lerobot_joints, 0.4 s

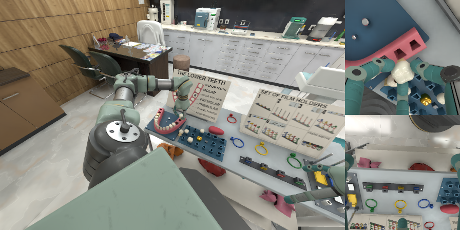R joints 92 33 -81 114 -126 121 130, 436 -119 256, 0 0 -100, 0 100 0, 142, tips 0 -82 147, 71 41 147, -71 41 147. L joints 58 72 -69 97 -131 98 6, 432 469 84, 0 0 -100, 98 19 0, 27, tips 0 21 146, 19 -10 147, -19 -11 147. Torso joints 452. Base. Head 54 46. Camera 73 68 647, 40 56 -72, 81 -58 0
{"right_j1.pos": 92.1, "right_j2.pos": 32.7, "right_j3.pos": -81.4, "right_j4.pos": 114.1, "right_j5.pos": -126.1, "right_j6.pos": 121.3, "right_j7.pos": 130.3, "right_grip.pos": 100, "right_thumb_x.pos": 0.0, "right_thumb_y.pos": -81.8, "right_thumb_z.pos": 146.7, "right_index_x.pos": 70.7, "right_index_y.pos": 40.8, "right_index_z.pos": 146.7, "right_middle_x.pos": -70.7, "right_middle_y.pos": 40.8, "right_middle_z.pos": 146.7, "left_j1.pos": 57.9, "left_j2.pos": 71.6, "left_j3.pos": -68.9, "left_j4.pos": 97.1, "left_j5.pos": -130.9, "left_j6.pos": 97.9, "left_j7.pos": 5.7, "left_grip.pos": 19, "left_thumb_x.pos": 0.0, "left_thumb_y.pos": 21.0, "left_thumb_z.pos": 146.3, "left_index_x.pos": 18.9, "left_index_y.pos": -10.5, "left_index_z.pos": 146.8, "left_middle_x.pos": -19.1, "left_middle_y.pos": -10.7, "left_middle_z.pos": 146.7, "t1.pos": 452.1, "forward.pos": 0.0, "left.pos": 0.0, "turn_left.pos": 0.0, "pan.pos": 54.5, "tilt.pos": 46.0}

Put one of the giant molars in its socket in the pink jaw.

{"right_j1.pos": 92.1, "right_j2.pos": 32.8, "right_j3.pos": -81.4, "right_j4.pos": 114.1, "right_j5.pos": -126.1, "right_j6.pos": 121.3, "right_j7.pos": 130.3, "right_grip.pos": 100, "right_thumb_x.pos": 0.0, "right_thumb_y.pos": -81.8, "right_thumb_z.pos": 146.7, "right_index_x.pos": 70.7, "right_index_y.pos": 40.8, "right_index_z.pos": 146.8, "right_middle_x.pos": -70.7, "right_middle_y.pos": 40.8, "right_middle_z.pos": 146.8, "left_j1.pos": 55.9, "left_j2.pos": 72.1, "left_j3.pos": -68.4, "left_j4.pos": 95.9, "left_j5.pos": -130.1, "left_j6.pos": 95.9, "left_j7.pos": 8.4, "left_grip.pos": 9, "left_thumb_x.pos": 0.0, "left_thumb_y.pos": 11.4, "left_thumb_z.pos": 142.3, "left_index_x.pos": 5.1, "left_index_y.pos": -3.1, "left_index_z.pos": 140.3, "left_middle_x.pos": -5.3, "left_middle_y.pos": -3.2, "left_middle_z.pos": 140.3, "t1.pos": 452.1, "forward.pos": 0.1, "left.pos": 0.0, "turn_left.pos": 0.0, "pan.pos": 54.4, "tilt.pos": 46.0}
